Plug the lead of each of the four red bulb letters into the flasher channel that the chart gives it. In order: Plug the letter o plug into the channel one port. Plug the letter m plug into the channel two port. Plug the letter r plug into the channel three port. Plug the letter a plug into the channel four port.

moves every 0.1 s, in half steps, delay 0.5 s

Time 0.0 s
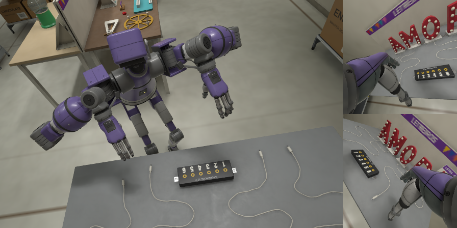C550 R424676361500600500550500413096t515488623i521606624m504606625r487607622e346662369 L515654382500600500450500587096t515512623i521394624m504394625r487393622e541638460

hold
R500496500 L500496500
R500488500e506498496 L500486500e500504488
R500474502e508490494 L498474502e501502482
R500464500e510480496 L500464500e499492482
R500454500e512472496 L500454500e497482484
R500446500498500500500e512466496 L500444502e493474484
R500452500e508466498 L500452502498500498500e494474488
R500454500e506466500 L500456500e494472492
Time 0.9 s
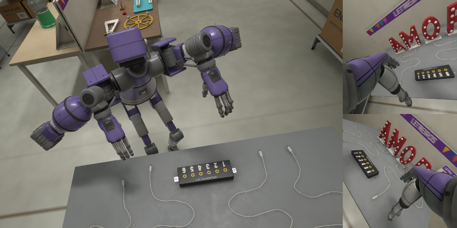C550 R424673361500600500550500413096t515488623i521606624m504606625r487607622e347661369 L515651382500600500450500587096t515512623i521394624m504394625r487393622e541639458

R500460500e504466502 L500460500e494470494
R500458502e504466502 L498458500e494468494
R500456502e502462502 L498456500e494466494
R500456500e500458504 L500456500e494464496
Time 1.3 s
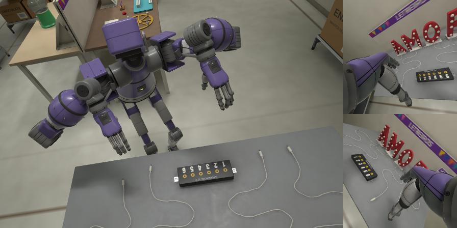C550 R424663361500600499550499413096t515488623i521606624m504606625r487607622e349656368 L515641382500600499450500587096t515512623i521394624m504394625r487393622e540635455

R500454500e500458506 L500454500e494462498
R500452500e500458506 L500452500e492462498
R500450500e500454506 L500450502e492460498
R500450500e498452508 L500450502e492460500
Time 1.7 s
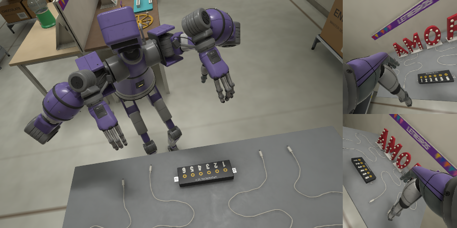C550 R424654361500600499550499413096t515488623i521606624m504606625r487607622e350648368 L515632382501600499450501587096t515512623i521394624m504394625r487393622e539629454

R500454502e496454510 L500454500e492460502
R500454500e494454512 L500454500e490460502
R500456500e494454514 L500456500e488464502
R500464500e491458516 L500464498e488468502
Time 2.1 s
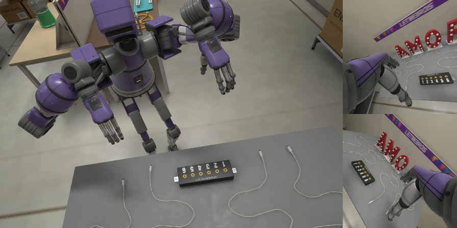C550 R424643361500600499550499413096t515488623i521606624m504606625r487607622e351636369 L515621383500600499450501587096t515512623i521394624m504394625r487393622e537618453

R500474498e489462518 L500476496e488474504
R502490498502500500500e494480512 L502492496502500502500e490492498
R502500498 L502502496e492508490
R500504498 Le498510494
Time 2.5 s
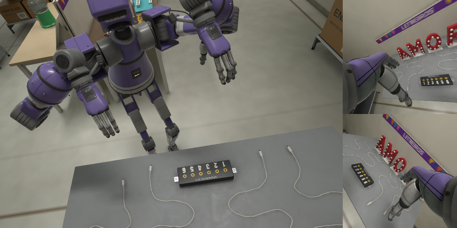C550 R424634361500600499549499413096t515488623i521606624m504606625r487607622e350629371 L515612383501600499450501587096t515512623i521394624m504394625r487393622e536612453

L500498500
hold
hold
hold
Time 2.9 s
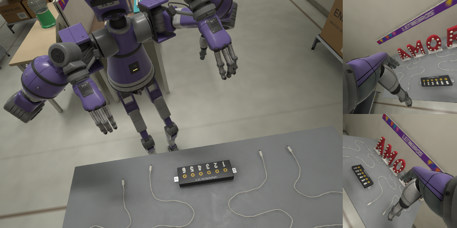C550 R425630361500600500550500413096t515488623i521606624m504606625r487607622e349622374 L515609382499600500450500587096t515512623i521394624m504394625r487393622e533608453

Li499500500m500510500r500504501
Li497500500m500534493r500524499
Li495500500m501555471r501558481
Li495500500m502550457r502560455
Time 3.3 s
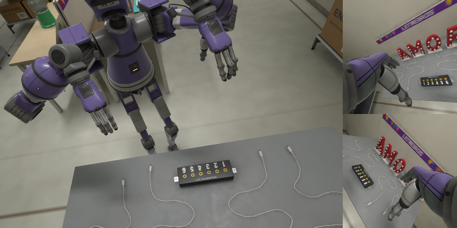C550 R424630361500600500550500413096t515488623i521606624m504606625r487607622e348622374 L515609382500600500450500587096t515512623i521394624m504394625r487393622e533608453

Lm502528461r503540449
hold
Lm500502492
Lm500501494r500500495
Lr500499496
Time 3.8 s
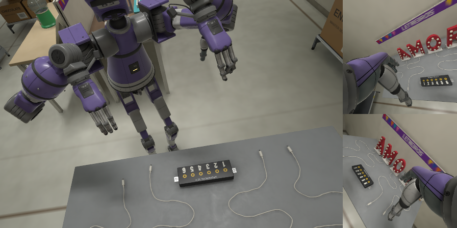C550 R424630361500600500550500413096t515488623i521606624m504606625r487607622e348622374 L515609382500600500450500587086t515512623i518394624m504428617r487421620e533608453

L502504500502502500500r500499497
L504516502508508498500
L510536506514516496500
L516558513520524497500e513520516
